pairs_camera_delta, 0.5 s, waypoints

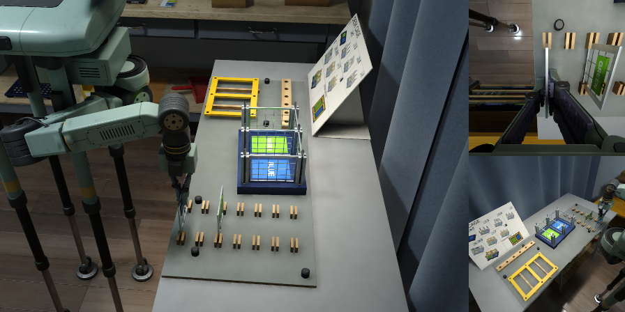R -132 97 1208, 0 78 63, 100 5 -7, 3. Base. Camera 1767, 0 -78 -62

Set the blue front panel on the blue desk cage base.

position x=+2 y=-22 z=-15 rotation rx=+0.2 ry=+0.1 rz=+0.1 grip=-3
